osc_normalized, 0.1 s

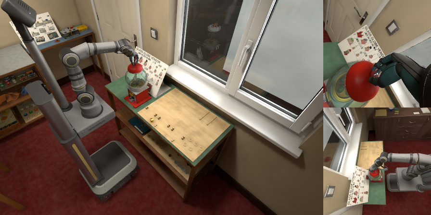R 461 1 1158, 0 -2 -100, 94 33 -1, 16, tips 12 23 104, 21 50 105, 4 52 105. Base. Camera -182 -959 1920, 47 49 -74, 73 -69 0

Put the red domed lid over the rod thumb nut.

[0.000, 0.000, 0.000, 0.000, 0.000, 0.000, 0.96, 0.000, 0.000, 0.000, 0.000, 0.000, 0.000, 0.000, 0.000, 0.000, 0.000, 0.000, 0.000]
